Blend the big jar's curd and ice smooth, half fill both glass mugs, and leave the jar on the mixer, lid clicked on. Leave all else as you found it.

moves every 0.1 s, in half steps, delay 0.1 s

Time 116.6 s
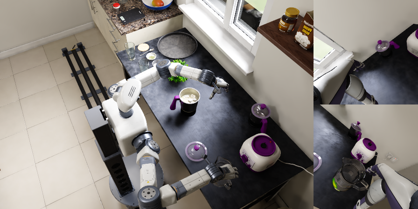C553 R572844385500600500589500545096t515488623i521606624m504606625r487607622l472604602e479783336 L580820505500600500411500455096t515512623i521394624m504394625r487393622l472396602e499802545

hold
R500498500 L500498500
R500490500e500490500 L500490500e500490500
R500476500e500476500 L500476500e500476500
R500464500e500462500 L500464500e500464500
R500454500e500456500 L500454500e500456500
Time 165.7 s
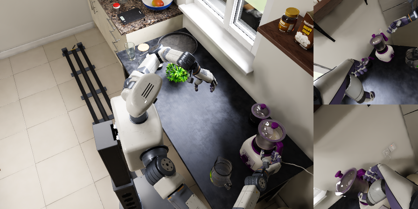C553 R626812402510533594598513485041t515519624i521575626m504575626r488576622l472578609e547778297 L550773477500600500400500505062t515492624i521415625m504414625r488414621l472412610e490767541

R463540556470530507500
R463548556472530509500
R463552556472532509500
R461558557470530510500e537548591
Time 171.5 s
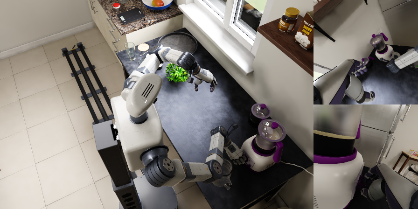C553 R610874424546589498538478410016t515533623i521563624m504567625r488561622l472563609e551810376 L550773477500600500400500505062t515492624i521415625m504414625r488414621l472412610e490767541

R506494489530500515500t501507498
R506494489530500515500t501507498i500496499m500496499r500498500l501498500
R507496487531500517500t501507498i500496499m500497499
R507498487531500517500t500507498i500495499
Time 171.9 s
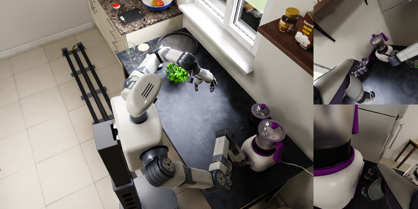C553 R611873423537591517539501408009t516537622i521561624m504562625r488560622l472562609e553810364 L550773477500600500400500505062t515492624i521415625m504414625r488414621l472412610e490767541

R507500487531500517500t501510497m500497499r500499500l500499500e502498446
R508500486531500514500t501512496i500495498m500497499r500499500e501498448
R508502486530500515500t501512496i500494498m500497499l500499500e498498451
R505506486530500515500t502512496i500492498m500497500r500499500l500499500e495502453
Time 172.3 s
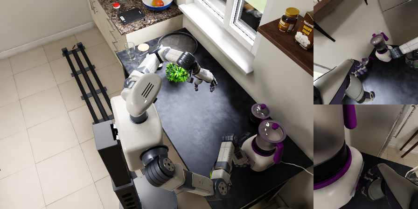C553 R612872422526589538538527411005t515539622i521560624m504559624r488558622l473560609e553811352 L550773477500600500400500505062t515492624i521415625m504414625r488414621l472412610e490766541

R505506486531500517500t501510497r500499500l500499500
R505508486531500517500t501507498i499494498m500499500l500499500
R508510486531500517500t500504499i499496499m501500500r500499500
R508512486531500517500t500502499i500499499m500501500
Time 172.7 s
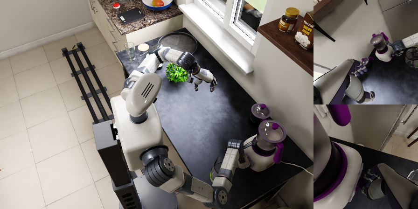C553 R612872421518582554534546418005t515538623i521559625m504558624r488557622l473559609e552811346 L550773477500600500400500505062t515492624i521415625m504414625r488414621l472412610e490767541

R508514486530500515500t500501500i500501500m500502501
R505516486529500517500t501501500i500502501
R505516486529500517500t501497501i500504501m500503501r500506500l500505500
R506516489529500517500
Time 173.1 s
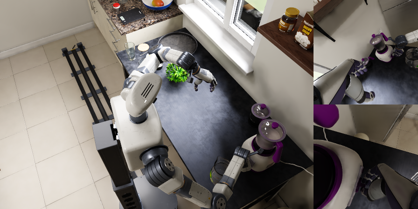C553 R613873420509569572528567431013t514532624i521559625m504560625r488557622l473559609e549812339 L550773477500600500400500505062t515492624i521415625m504414625r488414621l472412610e490767541

R504514490524500512500t502501500
Rt502504499
hold
Rt503506499
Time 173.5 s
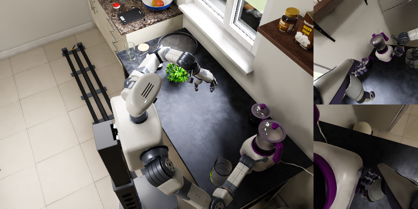C553 R613874419505559580523578441019t514528625i521562625m504562625r488562622l473564609e547813337 L550773477500600500400500505062t515492624i521415625m504414625r488414621l472412610e490767541

R500500500500500500500t502506499
Rt502506499
Rt502506499
Rt501506499
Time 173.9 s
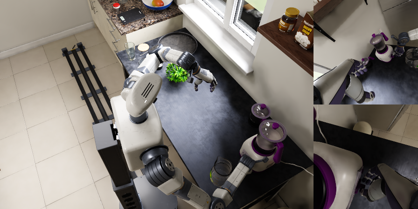C553 R613874419505559580523578441016t515530625i521562625m504562625r488562622l473564609e547813336 L550773477500600500400500505062t515492624i521415625m504414625r488414621l472412610e490766541

hold
hold
hold
hold
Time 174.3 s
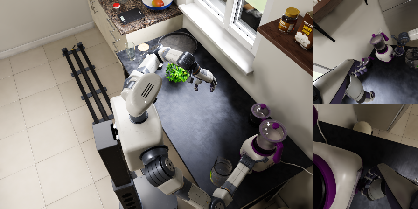C553 R613874418505559580523578441013t516534624i521562625m504562625r488562622l473564609e547813336 L550773477500600500400500505062t515492624i521415625m504414625r488414621l472412610e490766541

Rt500502499
hold
Rt500501499
hold
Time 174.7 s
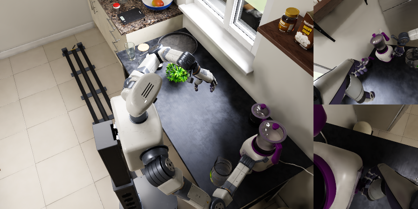C553 R613874419505559580523578441013t516534624i521562625m504562625r488562622l473564609e547813336 L550773477500600500400500505062t515492624i521415625m504414625r488414621l472412610e490766541

Rt499501500
Rt499500500
hold
hold
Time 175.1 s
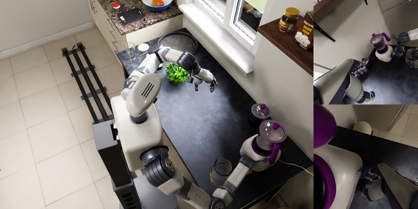C553 R613874419505559580523578441014t515533624i521562625m504562625r488562622l473564609e547813336 L550773477500600500400500505062t515492624i521415625m504414625r488414621l472412610e490766541

hold
hold
Rt500500501
hold
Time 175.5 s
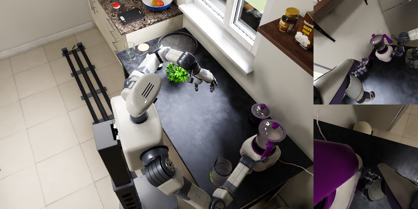C553 R613874419505559580523578441014t515533624i521562625m504562625r488562622l473564609e547813336 L550773477500600500400500505062t515492624i521415625m504414625r488414621l472412610e490766541

hold
Rt500499500
hold
hold
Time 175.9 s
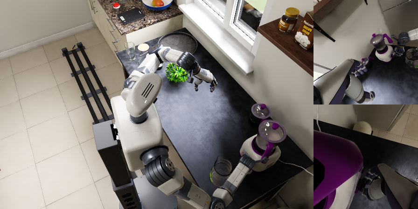C553 R613874419505559580523578441014t515532625i521562625m504562625r488562622l473564609e547813336 L550773477500600500400500505062t515492624i521415625m504414625r488414621l472412610e490766541

hold
hold
hold
hold
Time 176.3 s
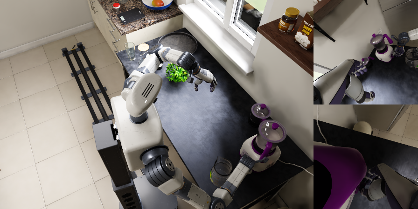C553 R613874419505559580523578441015t515532625i521562625m504562625r488562622l473564609e547813336 L550773477500600500400500505062t515492624i521415625m504414625r488414621l472412610e490766541

hold
hold
hold
hold
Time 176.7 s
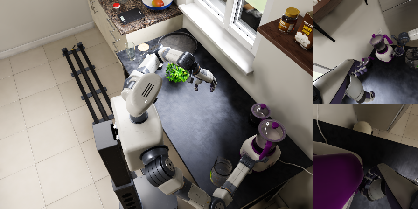C553 R613874419505559580523578441015t515532625i521562625m504562625r488562622l473564609e547813336 L550773477500600500400500505062t515492624i521415625m504414625r488414621l472412610e490766541

hold
hold
hold
hold
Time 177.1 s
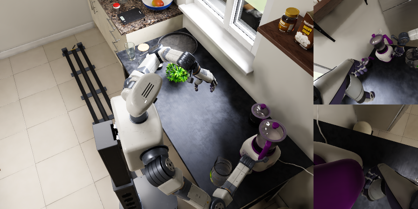C553 R613874419505559580523578441015t515532625i521562625m504562625r488562622l473564609e547813336 L550773477500600500400500505062t515492624i521415625m504414625r488414621l472412610e490766541

R500502500
R500504500503500503500
R501506499507500504500
R503508497510500507500
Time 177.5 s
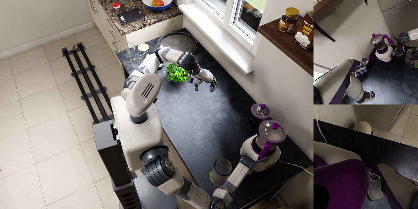C553 R613875419505559581523578442015t515532625i521562625m504562625r488562622l473564609e547813337 L550773477500600500400500505062t515492624i521415625m504414625r488414621l472412610e490766541

R503510497511500506500
R501508499513500507500t500501499
R501508499511500506500t500503499
hold
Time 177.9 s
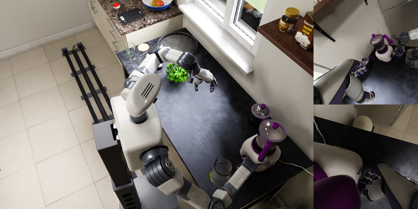C553 R613876418502553585519583448018t515529625i521562625m504562625r488562622l473564609e547814336 L550773477500600500400500505062t515492624i521415625m504414625r488414621l472412610e490766541

hold
Rt501505499
hold
Rt501506499
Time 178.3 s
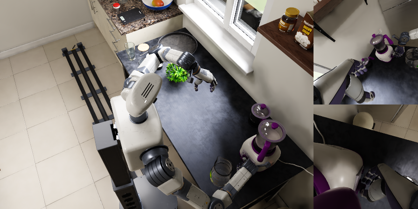C553 R613876419502550586518585450017t514529625i521562625m504562625r488562622l473564609e546814336 L550773477500600500400500505062t515492624i521415625m504414625r488414621l472412610e490766541

hold
Rt502507499
hold
Rt502507499
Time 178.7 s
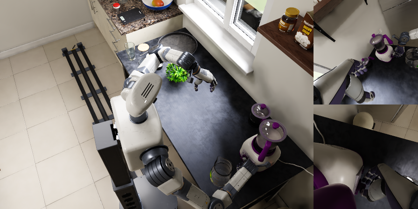C553 R613876419502550587518585450017t515530625i521562625m504562625r488562622l473564609e546814336 L550773477500600500400500505062t515492624i521415625m504414625r488414621l472412610e490766541

hold
Rt501507498
hold
Rt501507498
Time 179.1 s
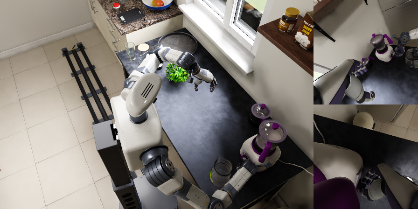C553 R613876419502550587518585450016t515531625i521562625m504562625r488562622l473564609e546814336 L550773477500600500400500505062t515492624i521415625m504414625r488414621l472412610e490766541

Rt501508498
hold
hold
hold
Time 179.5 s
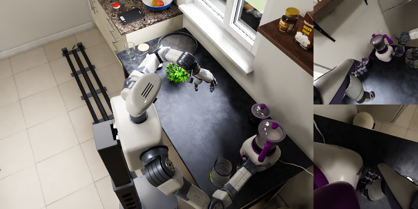C553 R613876419502550587518585451016t515531624i521562625m504562625r488562622l473564609e546814336 L550773477500600500400500505062t515492624i521415625m504414625r488414621l472412610e490766541

hold
hold
Rt501508498
hold
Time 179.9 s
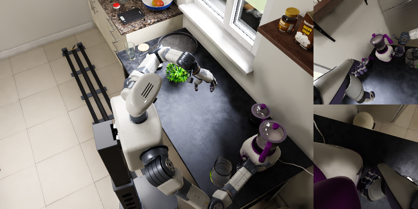C553 R613876419502550587518585451015t515531624i521562625m504562625r488562622l473564609e546814336 L550773477500600500400500505062t515492624i521415625m504414625r488414621l472412610e490766541

hold
hold
Rt501509498
hold
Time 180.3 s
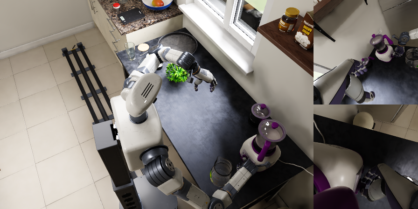C553 R613876419502550587518585451015t515531624i521562625m504562625r488562622l473564609e546814336 L550773477500600500400500505062t515492624i521415625m504414625r488414621l472412610e490766541

hold
hold
hold
hold
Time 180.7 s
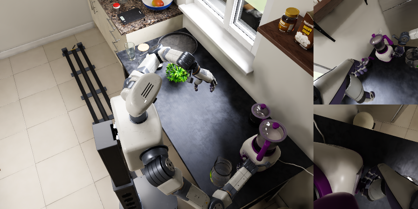C553 R613876419502550587518585451015t515532624i521562625m504562625r488562622l473564609e546814336 L550773477500600500400500505062t515492624i521415625m504414625r488414621l472412610e490766541

hold
hold
hold
hold
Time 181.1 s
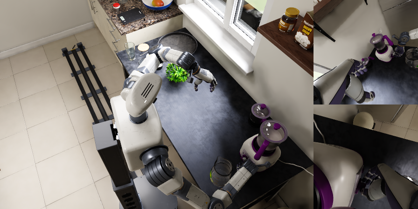C553 R613876419502550587518585451015t515532624i521562625m504562625r488562622l473564609e546814336 L550773477500600500400500505062t515492624i521415625m504414625r488414621l472412610e490766541

Rt502508498 L522504488500504500500
L548508477499508499500
R501506496 L577512461499514499500
L596514454500516497500
